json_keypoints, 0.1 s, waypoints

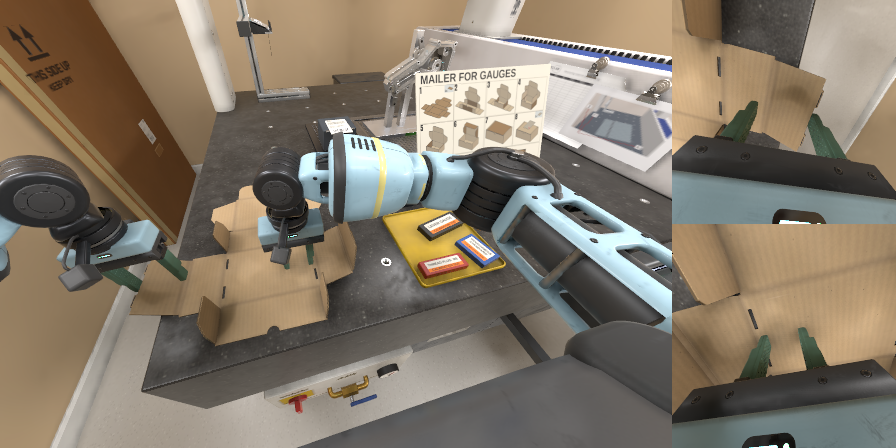R 498 -11 2, 0 0 -100, 1 100 0, 40. L 502 247 29, 0 -9 -100, 1 100 -9, 71. Base. Head -14 46. Camera 207 -19 400, 68 -17 -72, -25 -97 0
{"right": {"points": [497.6, -10.4, 121.9, 497.9, -40.5, 1.9, 498.6, 19.2, 1.8]}, "left": {"points": [501.7, 257.9, 148.4, 502.4, 292.3, 24.8, 501.0, 202.0, 32.9]}, "base": [0.0, 0.0, 0.000], "head": [-0.251, 0.799]}

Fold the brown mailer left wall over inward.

{"right": {"points": [498.2, -11.6, 115.7, 498.1, -40.6, -4.5, 498.7, 19.1, -4.1]}, "left": {"points": [501.9, 251.2, 152.4, 502.5, 282.8, 28.3, 500.8, 193.9, 37.9]}, "base": [0.0, -0.2, 0.000], "head": [-0.254, 0.797]}
